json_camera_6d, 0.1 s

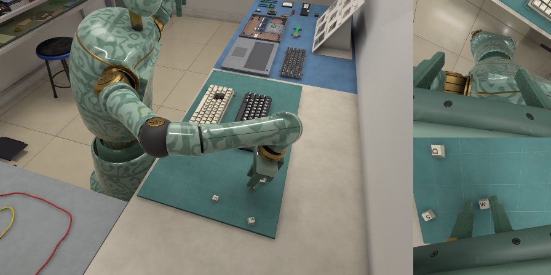R 127 116 796, -25 66 71, 12 -71 70, 27. L -96 -503 1081, 0 71 70, -7 70 -71, 110. Base. Camera 697, 0 -71 -70
{"right": {"position": [0.127, 0.116, 0.796], "rotation": [-0.961, -0.261, -0.095, 0.124, -0.708, 0.696], "gripper": 0.027}, "left": {"position": [-0.096, -0.503, 1.081], "rotation": [0.997, 0.052, -0.049, -0.072, 0.701, -0.710], "gripper": 0.110}, "base": [0.000, 0.000, 0.000]}

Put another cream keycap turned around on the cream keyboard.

{"right": {"position": [0.127, 0.130, 0.810], "rotation": [-0.959, -0.268, -0.092, 0.131, -0.707, 0.695], "gripper": 0.027}, "left": {"position": [-0.096, -0.503, 1.081], "rotation": [0.997, 0.052, -0.049, -0.072, 0.701, -0.710], "gripper": 0.110}, "base": [0.000, 0.000, 0.000]}
